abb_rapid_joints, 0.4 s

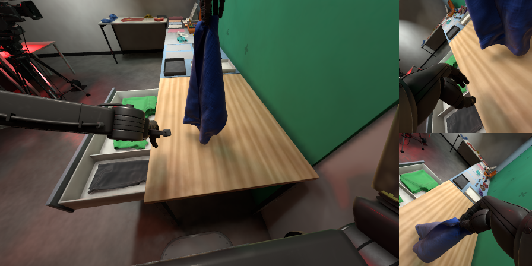R joints 146 18 -120 70 117 -75 41, 566 -90 613, 0 0 -100, 100 4 0, 0, tips 14 38 104, 19 43 106, 3 39 106, -10 38 102, -23 40 92. L joints 121 38 -122 131 61 -67 101, 456 103 293, 0 0 -100, -100 0 0, 30, tips 13 -18 104, 17 -61 105, 3 -61 105, -10 -61 102, -23 -63 91. Torso joints 634. Base. Head -8 48. Camera 132 -10 672, 66 -9 -74, -14 -99 0
T_ROB_R: MoveAbsJ [145.9,18.4,-119.8,69.7,116.6,-74.6,41.0], vmax, fine, tool0;
T_ROB_R: g_MoveTo 0.0;
T_ROB_R: Set_thumb [13.7,37.7,103.8];
T_ROB_R: Set_index [18.9,43.0,105.8];
T_ROB_R: Set_middle [3.4,38.7,105.5];
T_ROB_R: Set_ring [-10.3,38.2,102.4];
T_ROB_R: Set_little [-22.8,40.2,92.2];
T_ROB_L: MoveAbsJ [121.3,37.7,-122.3,131.0,61.2,-67.1,100.5], vmax, fine, tool0;
T_ROB_L: g_MoveTo 30.5;
T_ROB_L: Set_thumb [13.0,-17.7,104.3];
T_ROB_L: Set_index [17.4,-60.8,105.4];
T_ROB_L: Set_middle [3.2,-60.8,105.0];
T_ROB_L: Set_ring [-10.4,-60.7,102.3];
T_ROB_L: Set_little [-23.2,-62.6,91.5];
Set_torso [634.0];
Set_base [0.0,0.0,0.0];
Set_head [-8.1,47.9];

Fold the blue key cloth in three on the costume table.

T_ROB_R: MoveAbsJ [145.9,18.6,-119.8,69.9,116.5,-74.5,41.1], vmax, fine, tool0;
T_ROB_R: g_MoveTo 0.5;
T_ROB_R: Set_thumb [19.2,73.8,78.8];
T_ROB_R: Set_index [15.2,19.4,92.6];
T_ROB_R: Set_middle [5.1,27.6,97.9];
T_ROB_R: Set_ring [-10.4,38.3,102.4];
T_ROB_R: Set_little [-22.7,40.6,92.2];
T_ROB_L: g_MoveTo 30.4;
T_ROB_L: Set_thumb [13.0,-17.2,104.4];
T_ROB_L: Set_index [17.7,-61.6,105.1];
T_ROB_L: Set_ring [-10.4,-60.8,102.3];
T_ROB_L: Set_little [-23.2,-62.6,91.4];
Set_base [0.0,0.1,0.0];
